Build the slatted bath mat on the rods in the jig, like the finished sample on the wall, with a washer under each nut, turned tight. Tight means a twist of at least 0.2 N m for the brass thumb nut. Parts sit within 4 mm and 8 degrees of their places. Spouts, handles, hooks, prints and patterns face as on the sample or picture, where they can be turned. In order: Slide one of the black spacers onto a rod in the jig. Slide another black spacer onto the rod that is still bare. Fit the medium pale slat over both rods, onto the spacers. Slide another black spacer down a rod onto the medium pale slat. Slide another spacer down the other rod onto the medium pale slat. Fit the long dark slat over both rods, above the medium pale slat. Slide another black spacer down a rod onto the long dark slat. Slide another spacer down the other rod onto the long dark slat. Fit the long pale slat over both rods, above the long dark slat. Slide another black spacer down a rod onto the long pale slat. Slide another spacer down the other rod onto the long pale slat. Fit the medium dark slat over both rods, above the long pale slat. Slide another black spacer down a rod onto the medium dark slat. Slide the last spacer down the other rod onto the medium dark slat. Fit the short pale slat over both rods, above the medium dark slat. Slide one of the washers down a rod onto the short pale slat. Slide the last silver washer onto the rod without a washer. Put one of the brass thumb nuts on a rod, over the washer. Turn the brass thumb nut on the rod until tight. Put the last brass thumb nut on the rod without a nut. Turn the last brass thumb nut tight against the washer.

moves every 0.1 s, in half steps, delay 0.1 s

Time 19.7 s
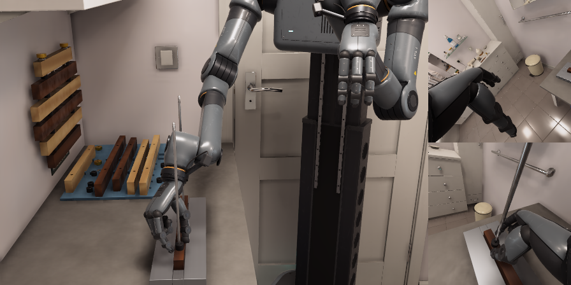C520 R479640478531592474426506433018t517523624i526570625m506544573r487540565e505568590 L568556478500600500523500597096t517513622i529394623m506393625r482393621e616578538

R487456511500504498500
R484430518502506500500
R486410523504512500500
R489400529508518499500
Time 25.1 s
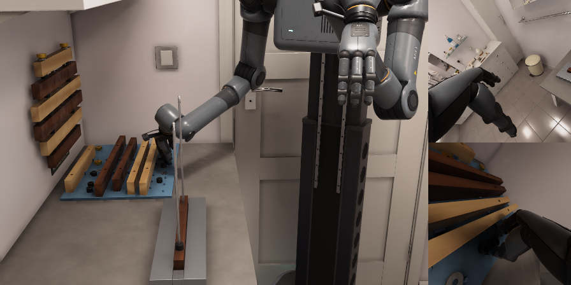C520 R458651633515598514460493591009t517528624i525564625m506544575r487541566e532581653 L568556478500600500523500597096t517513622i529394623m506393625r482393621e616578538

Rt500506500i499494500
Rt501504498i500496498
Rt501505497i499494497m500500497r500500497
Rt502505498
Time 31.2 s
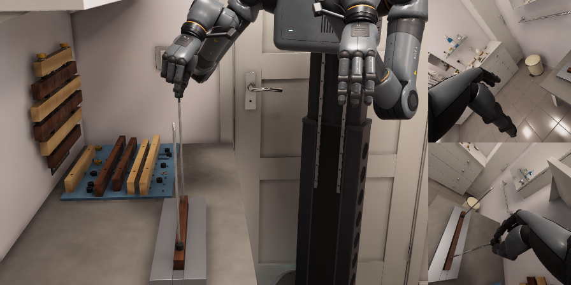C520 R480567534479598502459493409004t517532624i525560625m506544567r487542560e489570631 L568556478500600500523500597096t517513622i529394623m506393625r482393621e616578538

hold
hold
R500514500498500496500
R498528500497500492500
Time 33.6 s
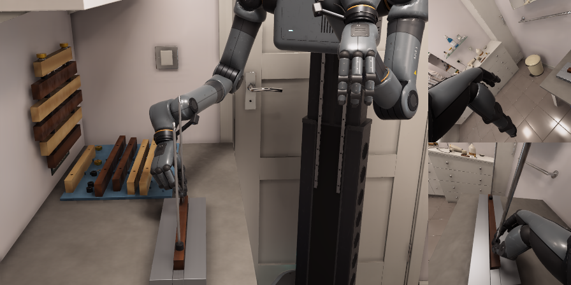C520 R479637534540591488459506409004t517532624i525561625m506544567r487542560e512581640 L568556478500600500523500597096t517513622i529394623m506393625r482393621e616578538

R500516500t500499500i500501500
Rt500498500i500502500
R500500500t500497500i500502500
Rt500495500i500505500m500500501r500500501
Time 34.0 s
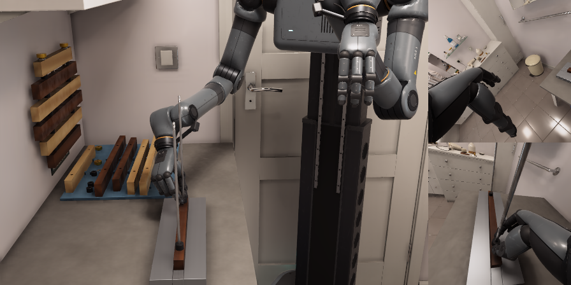C520 R478640534539591488459506409007t517530624i525563626m506544567r487542560e513581639 L568556478500600500523500597096t517513622i529394623m506393625r482393621e616578538

Rt500494499i500506499m500500504r500499504
Rm500500506r500499505
Rt500497500m500500505r500499505
Rm500500504
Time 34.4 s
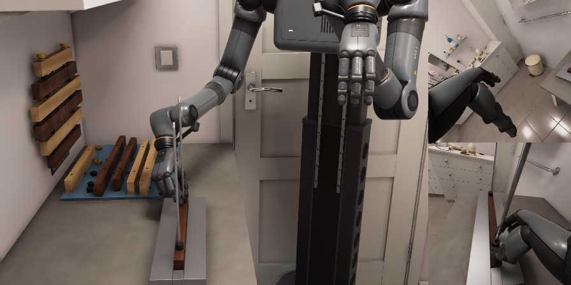C520 R478640534539591488459506409016t517524623i526569625m506544572r487540564e513581639 L568556478500600500523500597096t517513622i529394623m506393625r482393621e616578538

R500496500r500500502 L500496500
R500486500e502486500 L500484500e500486500
R500470500e502468500 L500470500e500468502
R500456500e502458500 L500456500e500458500
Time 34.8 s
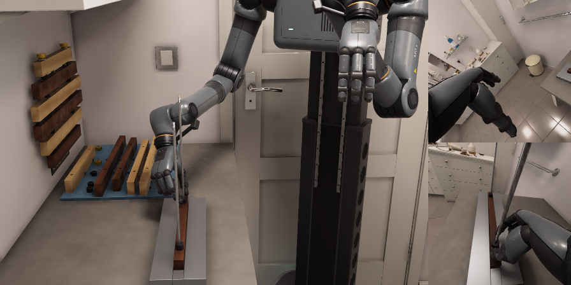C520 R478638534539591488459506409017t516523624i526569625m506544575r487540566e513580639 L568553478500600500523500597096t517513622i529394623m506393625r482393621e616576538

R502452502e500458502 L500452502e498456496
R502456502e500460502 L500456502e498458498
R500466500e500460500 L500466500e502462504
R500482500e500474498 L500482500e505476506
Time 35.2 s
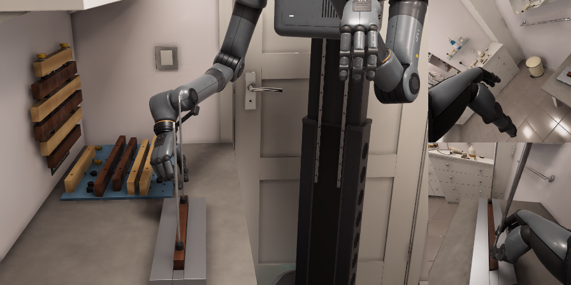C520 R479628535539591488459506409017t516523624i526569625m506544575r487540566e513571639 L568544478500600499523500597096t517513622i529394623m506393625r482393621e616567537

hold
R500500500
hold
hold
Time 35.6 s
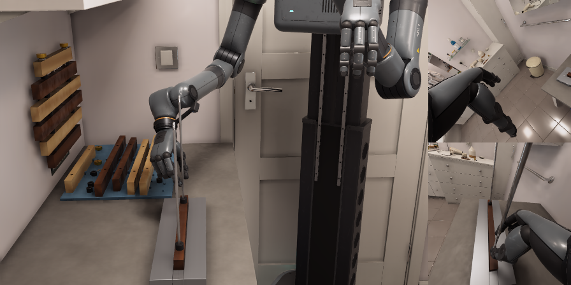C520 R479627534539591488459506409017t516523624i526569625m506544575r487540566e513568639 L568542478500600500523500597096t517513622i529394623m506393625r482393621e616564538

R494490501
R488484503
R486482503
R488484501
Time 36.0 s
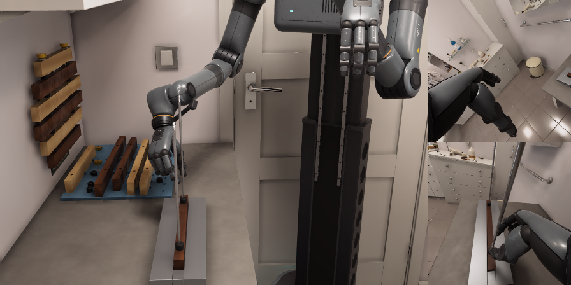C520 R477625535539591488459506409017t516523624i526569625m506544575r487540566e512567639 L568542478500600500523500597096t517513622i529394623m506393625r482393621e616564538

R494490501
R498496500500502500500
hold
hold
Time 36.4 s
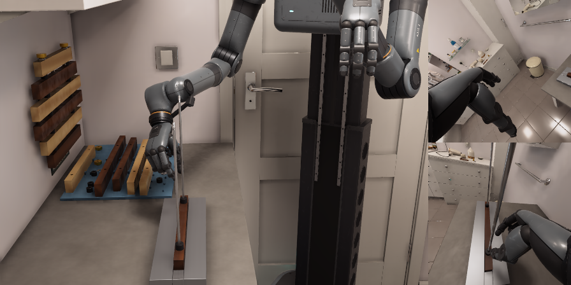C520 R476623535539591488458506409017t516523624i526569625m506544575r487540566e511567639 L568542478500600500523500597096t517513622i529394623m506393625r482393621e616564538

hold
Rt500497500i500505501m500500504
Rt500486501i501516502m500502520
Rt501476501i503529500m500529543
Rt501470498i503529498m500555543
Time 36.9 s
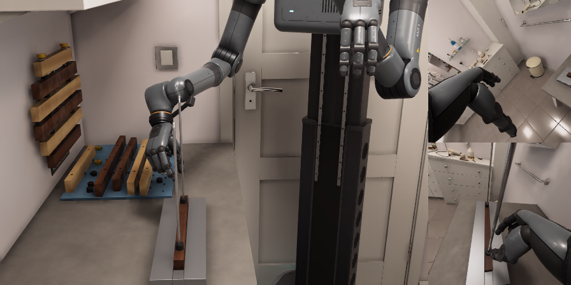C520 R476623535539591488458506409024t516519624i526576626m506543582r487540566e511567639 L568542478500600500523500597096t517513622i529394623m506393625r482393621e616564538

Rt500477497i502517497m500552526
Rt500487497i501509498m500533507
Rm500517500
hold
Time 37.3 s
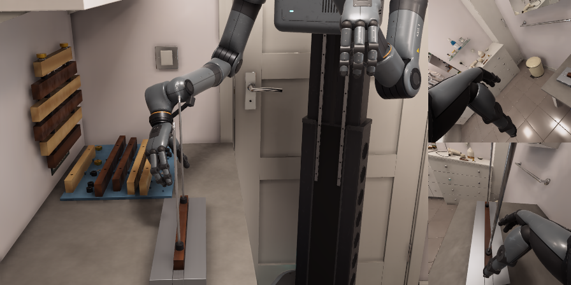C520 R476623535539591488458506409096t517489622i529604624m506598625r487540566e511567639 L568542478500600500523500597096t517513622i529394623m506393625r482393621e616564538

hold
R493500515500504500500t500511502i499491502m500495500
R485502534502508502500t500516502i499485502m500489500
R477504556504516504500t500516501i499486501m500489500
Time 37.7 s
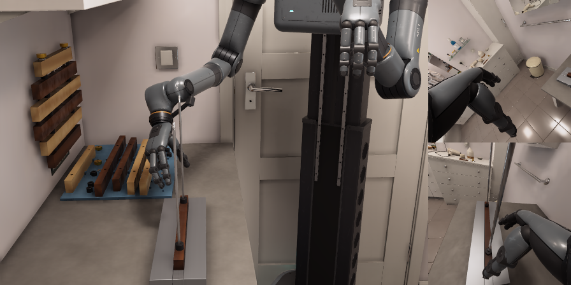C520 R475623536539591487457506410096t517490622i529604624m506606625r487540566e512567640 L568542478500600500523500597096t517513622i529394623m506393625r482393621e616564538

R469502573505524506500t500512500i499490500m500489500
R465502582505528506500t500511500i499491500m500489500
R463504582507532507500t500514500i499490500m500488500
R464506584509532507500t500515500i499490500m500488500
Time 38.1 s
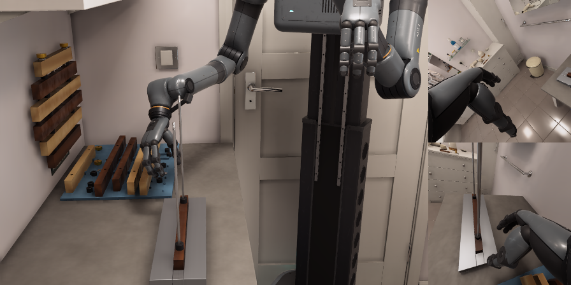C520 R468624551533593484443507418064t517508624i527587625m506591625r487540566e518566650 L568542478500600500523500597096t517513622i529394623m506393625r482393621e616564538

R464504586509532507500i499490500m500488500
R464504584509534507500t500509500i499488500m500488500
R464504584507534507500t500501500i499493500m500488500
R465506582507532507500t500502500i499493500m500494500
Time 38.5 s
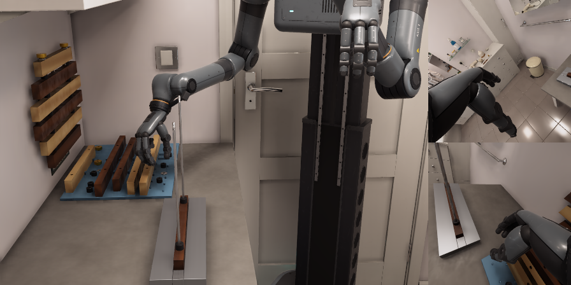C520 R460625569524596483423508436035t517523624i526574625m506575625r487540566e528565658 L568542478500600500523500597096t517513622i529394623m506393625r482393621e616564538

R467504575509532507500t500500499i500497499m500499499
R468504571509534507500t500505499i500495499m500499499r500500499
R469504573509534507500t500501500i500499500m500498500r500500501e523494512
R465504580509532507500i500499500m500499500r500499500e512490521
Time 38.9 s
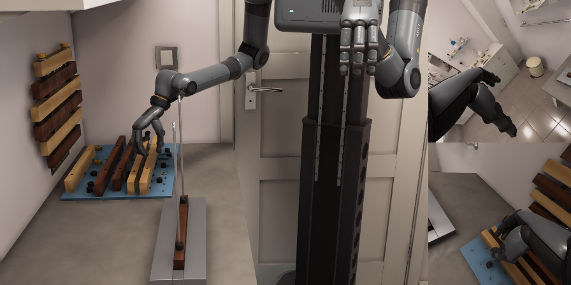C520 R452625586514597483409506458026t517525623i525567624m506569624r487540566e537565660 L568542478500600500523500597096t517513622i529394623m506393625r482393621e616564538

R460506586509532507500t500503500i500498500m500497500r500500498e504486526
R460506588507532507500t500501500i500501500m500499500r500501500e506490518
R460510588507530507500i500501500r500500501e511498505
R467520577507526505500e510504495
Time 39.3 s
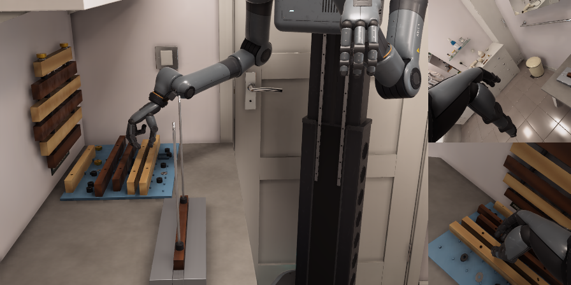C520 R443627605505599486402503482022t517528623i525565625m506566624r487540565e538562665 L568542478500600500523500597096t517513622i529394623m506393625r482393621e616564538

R474530563506520503500e498500498
R483534536e492500499
R491528515500502502500e496502496
R496518504e500502496 L500500500
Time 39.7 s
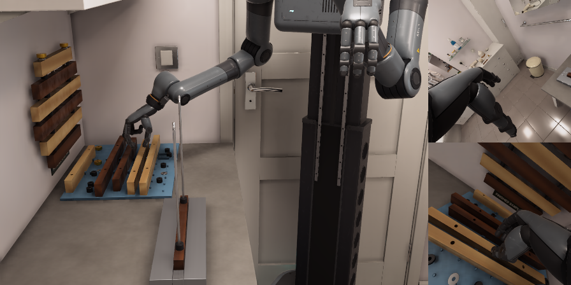C520 R436633618501599489400501497023t517527623i525567625m506567624r487540567e538563665 L568542478500600500523500597096t517513622i529394623m506393625r482393621e616564538

hold
hold
R502500500
hold
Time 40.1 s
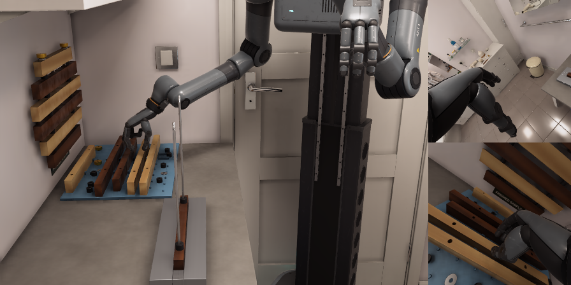C520 R436635619500599489400500497023t517527623i525567625m506567624r487540567e538563664 L568542478500600500523500597096t517513622i529394623m506393625r482393621e616564538

hold
R498510500
R498522498
R498526498
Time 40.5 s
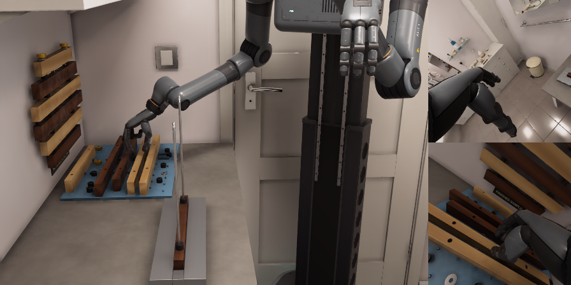C520 R436637619500599489400500497023t517527623i525567625m506567624r487540567e538563664 L568542478500600500523500597096t517513622i529394623m506393625r482393621e616564538

R498524498
R498520498
R500516500
R502512502
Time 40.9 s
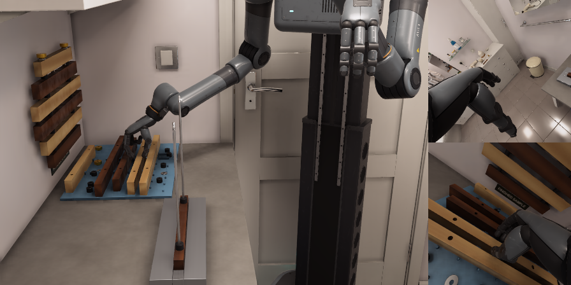C520 R435642619500599489400500497023t517527623i525567625m506567624r487540567e537564661 L568542478500600500523500597096t517513622i529394623m506393625r482393621e616564538

R502510502
R502512500e496502498
R500516500e492500503
R500512500e494500503
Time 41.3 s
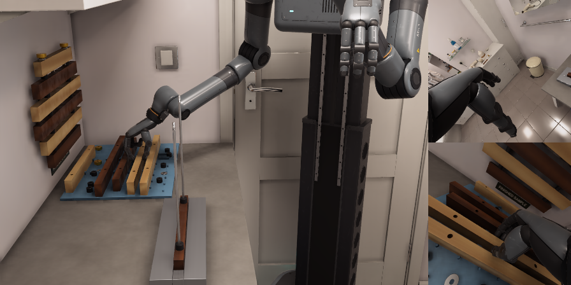C520 R435644619500599489400499497022t517528623i525567625m506566624r487540567e536565661 L568542478500600500523500597096t517513622i529394623m506393625r482393621e616564538

Rt499499501e498500500
Rt499498501m500502501
hold
R502508500m500503501
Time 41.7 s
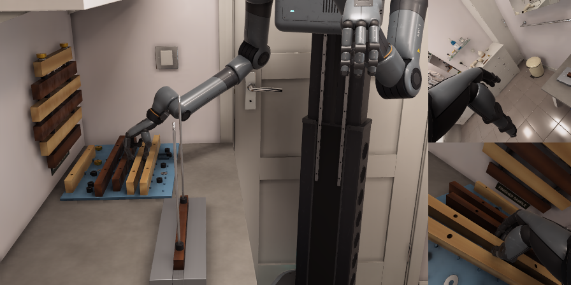C520 R435644619499599489400498497022t517527624i525567625m506565624r487540567e536565661 L568542478500600500523500597096t517513622i529394623m506393625r482393621e616564538

R502500500500500498500m500504502
R500488500t500498500
R498482500m500503501
R500484502m500500499
